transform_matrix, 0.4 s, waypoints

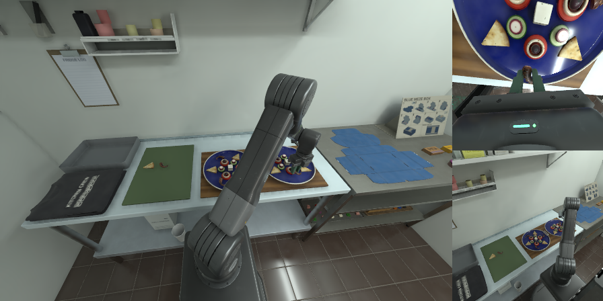R 404 -451 80, 0 0 -100, 20 -98 0, 18. Base. Head -7 42. Camera -86 -13 718, 74 -9 -67, -12 -99 0
matrix: 0.980 0.201 0.002 0.404 0.201 -0.980 0.000 -0.451 0.002 0.000 -1.000 0.080; gripper: 0.018
base: 0.000 0.000 0.000
head: -0.120 0.733

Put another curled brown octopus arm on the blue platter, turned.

matrix: 0.980 0.201 0.002 0.404 0.201 -0.980 0.000 -0.449 0.002 0.000 -1.000 0.074; gripper: 0.016
head: -0.118 0.733
